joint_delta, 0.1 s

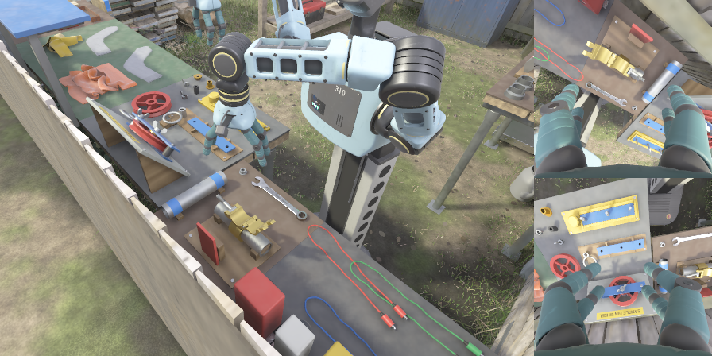R joints 27 137 0 110 -38 101 104, 297 -371 392, 0 0 -100, 0 100 0, 55, tips 19 -37 131, 19 35 131, -19 35 131, -19 -35 131. L joints 144 14 -126 86 -36 83 3, 450 54 318, 0 0 -100, 67 -74 0, 112, tips 19 66 131, 19 -66 131, -19 -66 131, -19 66 131. Torso joints 692. Base. Camera 714 557 809, -40 -57 -72, -83 55 2

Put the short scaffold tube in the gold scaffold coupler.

R500501501499500501500497t500495500i500507500m500507500r500493500 L509604470615444464707500 B500500500
